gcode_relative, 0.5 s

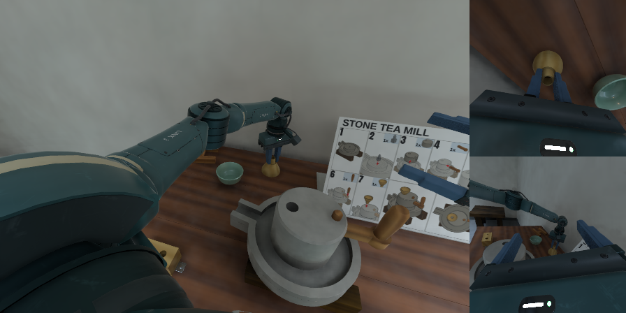R 505 10 352, 2 100 2, 90 -3 43, 110. L 627 353 60, 1 0 -100, -91 41 -1, 23. Base. Head 42 38. Camera 93 58 540, 58 53 -62, 68 -74 0

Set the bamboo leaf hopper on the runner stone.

T1 G91 G1 X1.7 Y16.0 Z-0.4 A-0.8 B2.2 C0.3 S110.0
T2 G91 G1 X0.0 Y0.0 Z0.0 A0.0 B0.0 C0.0 S14.7
